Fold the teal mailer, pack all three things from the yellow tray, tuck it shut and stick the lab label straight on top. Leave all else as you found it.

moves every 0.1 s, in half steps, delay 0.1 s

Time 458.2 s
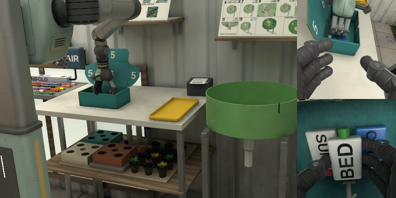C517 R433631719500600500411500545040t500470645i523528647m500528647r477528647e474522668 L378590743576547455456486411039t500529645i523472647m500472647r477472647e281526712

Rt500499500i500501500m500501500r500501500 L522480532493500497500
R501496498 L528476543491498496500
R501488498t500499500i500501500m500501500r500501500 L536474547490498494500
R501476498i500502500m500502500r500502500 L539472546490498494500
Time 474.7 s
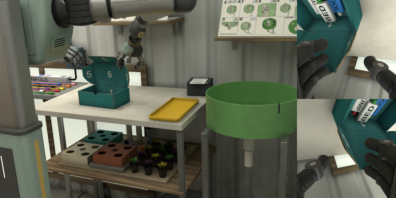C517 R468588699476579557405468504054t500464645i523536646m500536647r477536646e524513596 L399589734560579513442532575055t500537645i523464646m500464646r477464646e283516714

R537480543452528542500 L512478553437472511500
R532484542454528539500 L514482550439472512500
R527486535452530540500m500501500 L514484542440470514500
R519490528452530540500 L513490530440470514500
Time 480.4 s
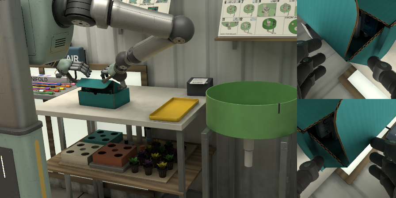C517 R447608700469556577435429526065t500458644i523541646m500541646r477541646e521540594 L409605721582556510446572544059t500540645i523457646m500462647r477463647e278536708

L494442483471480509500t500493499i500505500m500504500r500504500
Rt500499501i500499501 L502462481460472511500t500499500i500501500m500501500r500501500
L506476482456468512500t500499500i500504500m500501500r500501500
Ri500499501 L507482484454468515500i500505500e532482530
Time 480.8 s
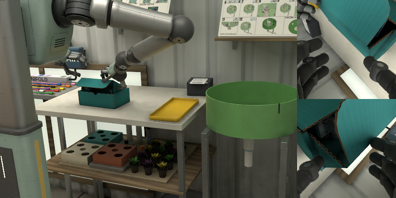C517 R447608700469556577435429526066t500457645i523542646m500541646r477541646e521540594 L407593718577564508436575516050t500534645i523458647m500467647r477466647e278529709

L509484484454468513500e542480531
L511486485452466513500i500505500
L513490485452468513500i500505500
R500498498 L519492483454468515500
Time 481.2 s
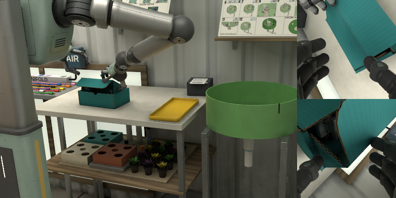C517 R447608700469556577435429526067t500457645i523542647m500541646r477541646e521540594 L409591715568573501429566474050t500535645i523464647m500467647r477467647e286526716

R504484499 L528502481456470514500
R511468502 L539512481460472511500
R529460510494498499500 L541524482465476510500
R549462526485494499500e511450512 L539528483473482508500
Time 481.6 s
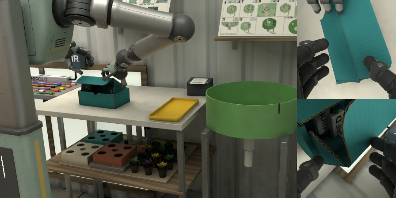C517 R448604701469556577435429526067t500457645i523542647m500541646r477541646e521538593 L415592711561579492432547444050t500535645i523467647m500467647r477467647e296527720

R568478546470488495500i500499499e507440550 L530522487481486505500
R572498563455484492500 L519514492488492503500
R563510578447482492500i500501499 L507508496
R548518583447482492500i500501500
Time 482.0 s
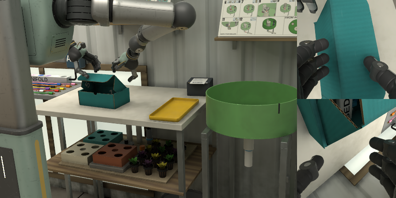C517 R463601711464574557430439536067t500457645i523540646m500541646r477541646e521525610 L422597708558580485436534431050t500534645i523467647m500467647r477467647e305530724

R521532581453486492500
R497546577464488494500 L498498499
R480558562474492494500
R472560546485496495500e428516595
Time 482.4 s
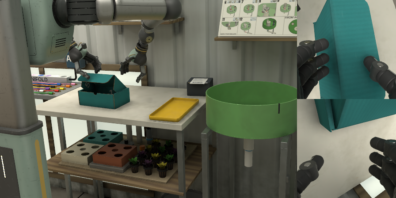C517 R468608727462588529424453545067t500457645i523541646m500541646r477541646e511523635 L422597708558580485436534431050t500535645i523467647m500467647r477467647e305530724

R469558524493498497500
R470550511 Lt500501500
R475546498
R479538490
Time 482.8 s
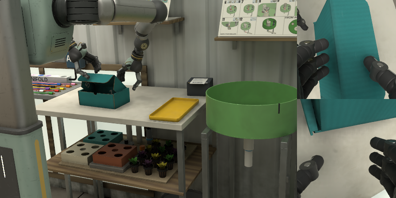C517 R461621734463591521422458546067t500457645i523541646m500541646r477541646e500527649 L421597709559580485436534431050t500535645i523467647m500467647r477467647e305530723

R487526489
R494512491
R499502494
hold
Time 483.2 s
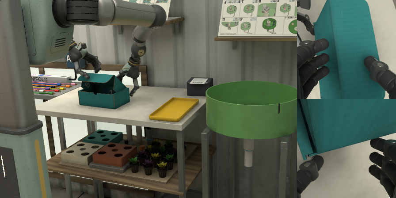C517 R458627732464591521422458546067t500457645i523541646m500541646r477541646e499531649 L421597708559580485436534431050t500535645i523467647m500467647r477467647e305530723

Lt500500499
hold
hold
hold
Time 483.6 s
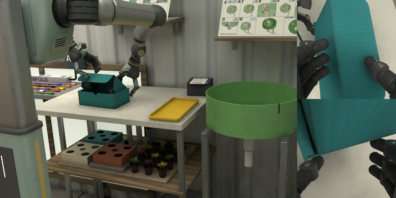C517 R458627732464591522422458546067t500457645i523541646m500541646r477541646e499531649 L422597708559580485436534431050t500535644i523467647m500467647r477467647e305530723

hold
R499498496
Lt500499501
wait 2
L502502501
L503508505
L504518507503500497500
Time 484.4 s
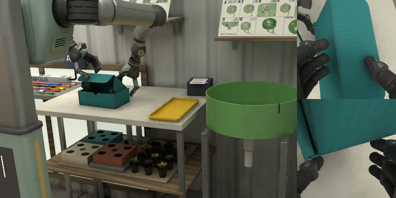C517 R458627732464591522422458546067t500457645i523541646m500541646r477541646e499531648 L422597709559580485436534431050t500535645i523467647m500467647r477467647e305530724

L506526509509500494500
L504530509512500489500e488518493
L504530509515500486500
L508524515512500489500
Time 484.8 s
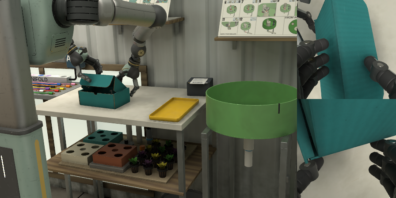C517 R458627732464591522422458546067t500457645i523541646m500541646r477541646e499531648 L423602711562578489438540433050t500535645i523467647m500467647r477467647e304533723

L511518520
L509520512500498500500
L502526500497498505500
Ri500501500 L498528492494500508500
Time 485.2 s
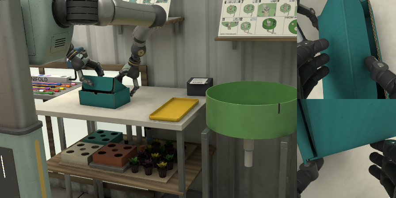C517 R458627732464591522422458546067t500457645i523541646m500541646r477541646e499531648 L424607714565575492440545434050t500535645i523467647m500467647r477467647e303536722

L496528491492500508500
L496524491493500506500
L496520493495500505500m500501500r500502500
Lt500494499i500502500m500503500r500505500
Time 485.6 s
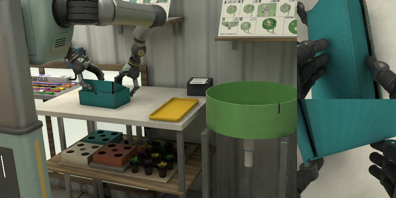C517 R458627732464591522422458547067t500457645i523541646m500541646r477541646e499531648 L424612713562578489438540433052t500537646i523467647m500467647r477462647e306538722

Ri500502500 L499508496497500503500t500492498i500503499m500503499
hold
L500506498
Lt500494499i500501500
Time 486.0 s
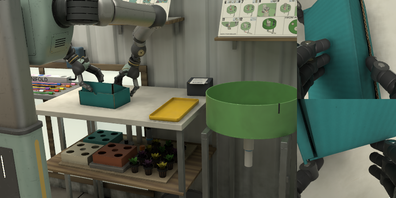C517 R458627732464591522422458547067t500457645i523541646m500541646r477541646e499531648 L424613712561578489438539432050t500536645i523469646m500469646r477460647e306538722

Ri500502501
L500506498495500503500
L500504498491500506500
L502504500488500511500
